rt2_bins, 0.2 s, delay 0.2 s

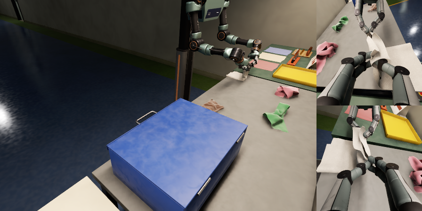R 507 -69 930, 18 77 -61, 95 2 31, 0, tips 0 -5 145, 12 5 148, -12 3 146. L 501 40 923, 19 -83 -53, -95 -2 -31, 0, tips 0 15 142, 12 3 144, -12 5 144. Base. Camera 920 -1547 1458, -57 63 -54, 74 67 0

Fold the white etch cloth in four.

0 143 128 120 128 128 128 255 128 128 128 128 128 128 128 128 128 141 128 122 128 128 128 255 128 128 128 128 128 128 128 128 128 128 128 128
